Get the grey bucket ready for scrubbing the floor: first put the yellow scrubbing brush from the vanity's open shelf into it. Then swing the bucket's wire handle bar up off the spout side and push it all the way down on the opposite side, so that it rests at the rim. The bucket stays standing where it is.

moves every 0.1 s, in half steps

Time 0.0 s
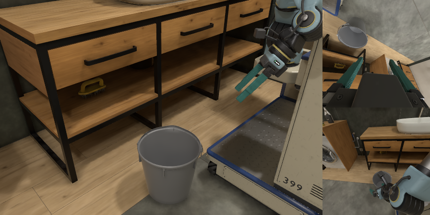C531 R549597422439579502480487403080e597483484

hold
R495502507
R484508517501500502500
R469518535502502504500
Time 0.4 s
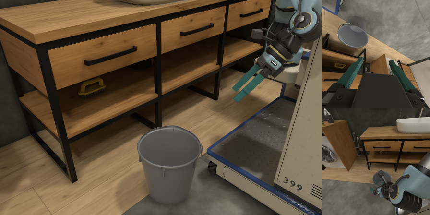C531 R547598424438579502480487403080e596483484

R453528552503502505500
R440534566504504507500
R434538572505504509500
R431540574505504509500
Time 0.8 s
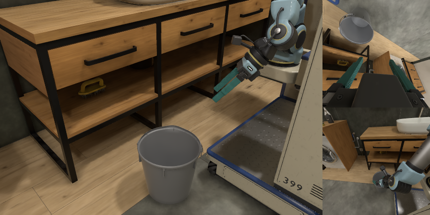C531 R534606439435575507478489403080e592484484

R429540570505504509500
R425540568503504510500
R424540566503504510500
R425540568505504509500
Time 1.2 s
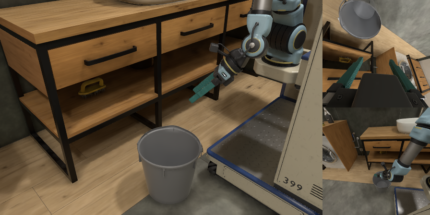C531 R518615453430571511476491403080e581488482

R425538568506504511500
R430538572506504511500
R433538574506504511500
R435538578506504511500
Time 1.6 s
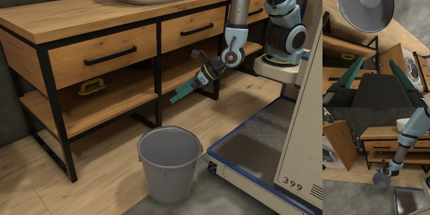C531 R503623469426565516473493404080e567495481

R436538580504504512500
R439538581504504512500
R442538581506504511500
R442538581507504512500
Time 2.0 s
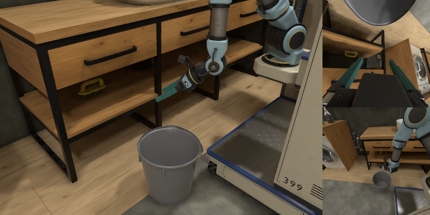C531 R490632487421558521471495404080e551505484

R439540581507506512500
R435540578507506512500
R433538574505504513500
R431538574506504515500
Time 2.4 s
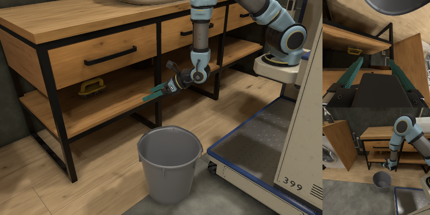C531 R476641503417550526468496405080e537518490

R431538574508506514500
R432536573508506514500e449568532
R431536574508506514500e454572532
R429538575509508516500e456578528
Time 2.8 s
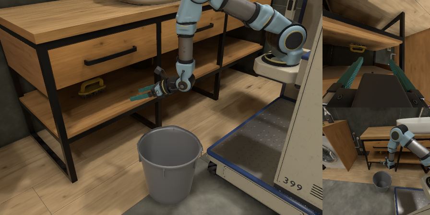C531 R461649519414539533464498407080e526533497

R430536572509508518500
R429536570510508519500
R429536570509508520500
R429534566508508519500
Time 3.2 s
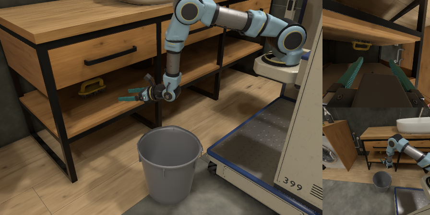C531 R446657535412525540458499409080e518551501

R431532562509506516500
R446526547506504511500
R462518532e493538520
R479508516e496520518
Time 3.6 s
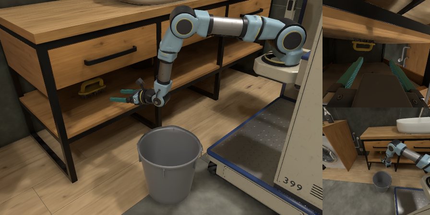C531 R435663544412518543456500410080e515565506

R491502505
R500500500500500500500
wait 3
R500496500
hold
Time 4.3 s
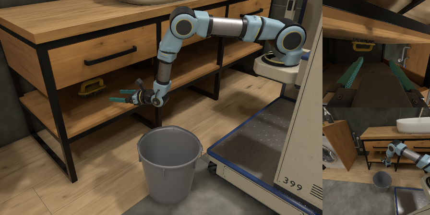C531 R435663544412518543456500410080e515566507

hold
hold
R500496500
Re502498499
Re504500498
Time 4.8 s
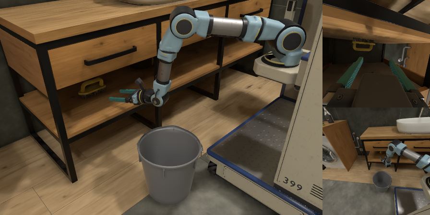C531 R435663544412518543456500410080e515565507

Re504500498
Re504500500
Re506500499
Re508502498
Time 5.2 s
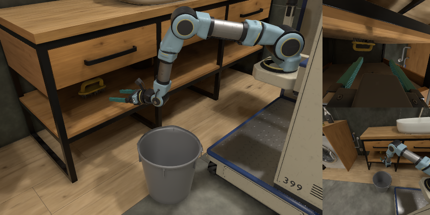C531 R435663544412518543456500410080e516566507

Re509502500
Re511502499
Re511502499
Re509504500
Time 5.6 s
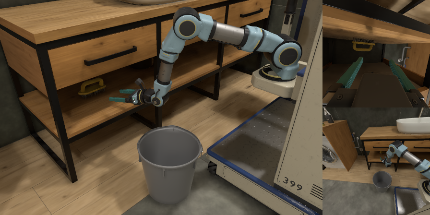C531 R435663544412518543456500410080e518566506

Re509502500
hold
R500498500e504502498
Re501502502
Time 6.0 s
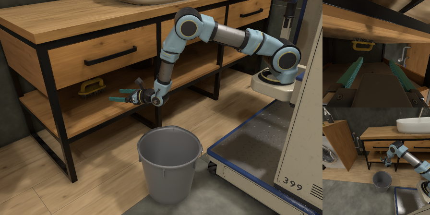C531 R435663544412518543456500410080e519566506

hold
hold
hold
R499498503498500501495
R497498504495502503481
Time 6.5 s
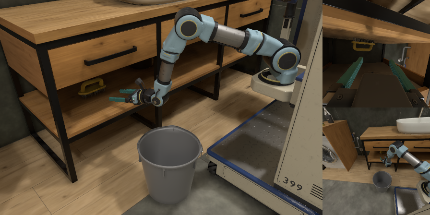C531 R435663544412518543456499410076e519567507

R494496510491502505500
R491496514489504508480
R490496519487504509500
R487496518482504509488
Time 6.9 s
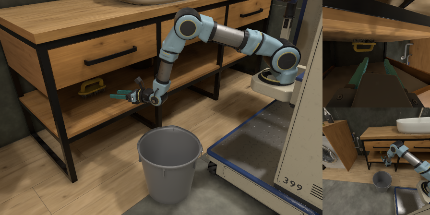C531 R433662547412516544454490412047e519567510

R485494526477506512500
R481494533470508516500
R474494541462512523500
R470492546455514526500
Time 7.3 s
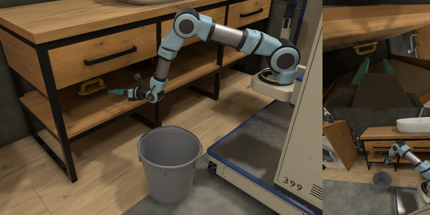C531 R429661554413515546452465420040e519569518

R470492546452514528500
R472492545452514528500
R474496541451512527500
R473498539451512527500
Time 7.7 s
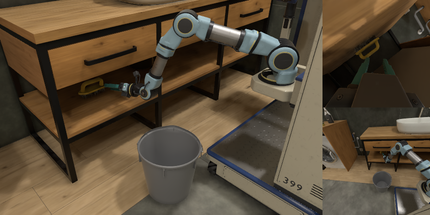C531 R423661564415514550455430444040e520572530

R474498537452514528500
R477500533452514528500e506526549
R478500530452514528500e509524550
R478502530453514527500
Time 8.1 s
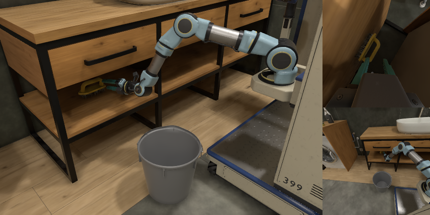C531 R417661571417515554469408478040e521577540

R478506527456512524500
R478506526459510522500
R482504521473508517500
R485504515485504510500
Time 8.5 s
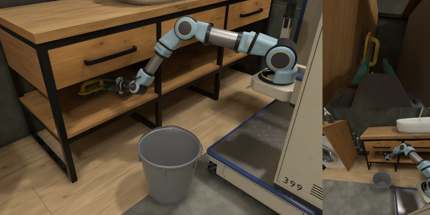C531 R413662577419517556484402507040e522583546

R493502508493502504500
hold
hold
hold
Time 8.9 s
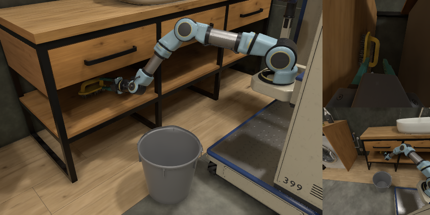C531 R412663578419517556486402510040e522584546

R489502506500500500497
R475508516500500500494
R458514527
R448516535500502500500
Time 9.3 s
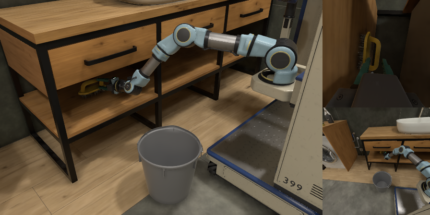C531 R405665582419517556486402510034e521590546

R445512537e486568478
R448504535
R453498530
R461498528500500500466
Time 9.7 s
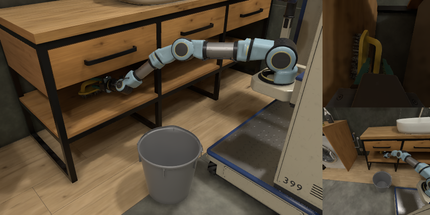C531 R395667589420518557486402510034e519604542

R471498518
R482496512
R492496506
hold
